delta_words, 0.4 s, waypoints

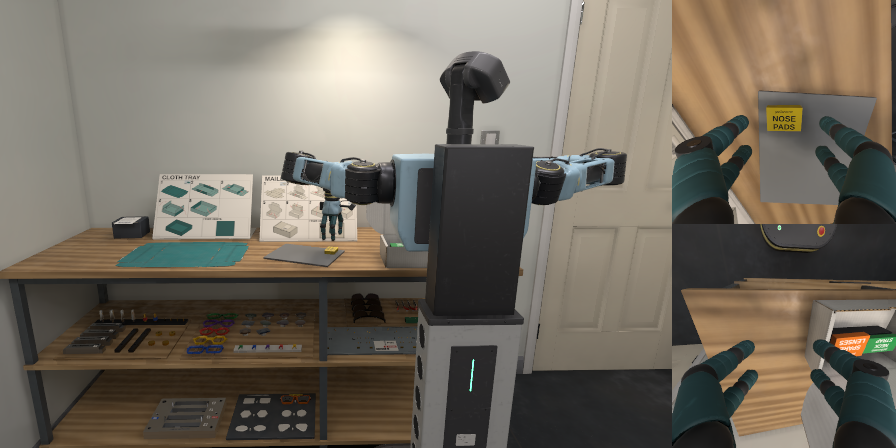R 511 364 1440, -18 97 16, -98 -17 -7, 60, tips 18 -38 131, 19 38 131, -19 38 131, -19 -38 131. L -12 431 1549, 0 100 0, -29 0 -96, 73, tips 18 44 131, 19 -45 131, -19 -44 131, -19 44 131. Base. Camera 514, 0 25 97, 100 -1 0

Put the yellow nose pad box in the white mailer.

R right 0 tipaway 0 open 1t500500500i500500500m500500500r500500500 L left 2 down 59 away 1 tipaway 0 close 1t500500500i500499500m500500500r500500500 B500500500
